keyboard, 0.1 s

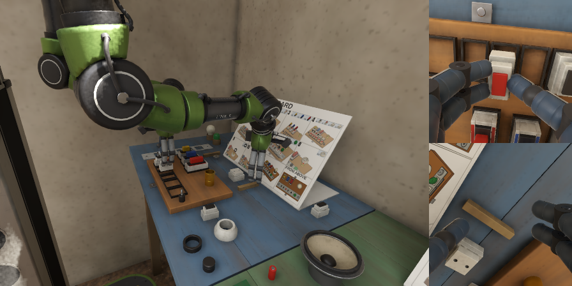R 145 333 611, 0 100 0, -33 -1 -94, 57, tips 0 -38 145, 12 36 147, -12 36 147. L -158 335 686, 0 100 -9, -45 8 89, 13, tips 0 14 144, 12 -15 146, -12 -15 146. Base. Camera 1226, 1 36 93, 100 -3 0

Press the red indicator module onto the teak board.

L> x13
